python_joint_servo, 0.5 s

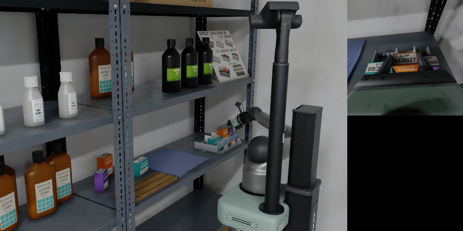R joints 102 102 106 83 103 -47 -30, 502 -545 970, 88 0 -47, -1 -100 0, 67. Torso joints 515. Base. Camera -510 1388 1554, 56 -79 -23, -82 -58 0
arm.servo_j([1.787, 1.776, 1.848, 1.446, 1.803, -0.828, -0.529])
arm.gripper.move(0.067)
torso.move(0.515)
base.move(0.000, 0.000, 0.000)

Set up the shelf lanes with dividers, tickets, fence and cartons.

arm.servo_j([1.785, 1.787, 1.847, 1.439, 1.809, -0.831, -0.552])
arm.gripper.move(0.086)
